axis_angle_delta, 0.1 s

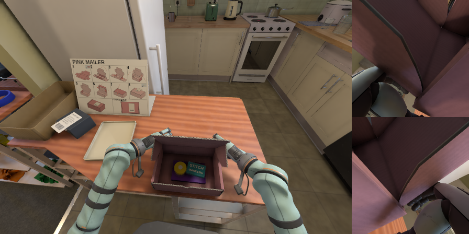R 459 -107 874, 62 21 -76, 48 66 57, 52, tips 13 7 105, 17 72 106, 4 72 106. L 462 120 875, 61 -23 -75, -46 67 -58, 53, tips 13 -7 105, 18 -72 105, 3 -72 105. Base. Head 9 38. Camera 154 13 1347, 68 12 -73, 15 -99 -2

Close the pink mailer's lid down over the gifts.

right position: 0.1 0.0 0.0; rotation: -0.85 -0.16 -0.49 0.2; gripper: 5.2; thumb: 0.0 0.0 0.0; index: 0.1 0.0 0.0
left position: 0.0 0.0 -0.1; rotation: 0.79 -0.53 0.32 0.2; thumb: 0.0 -0.1 0.1; index: 0.0 0.0 0.1; middle: 0.0 0.0 0.0
base: 0.0 0.0 0.0
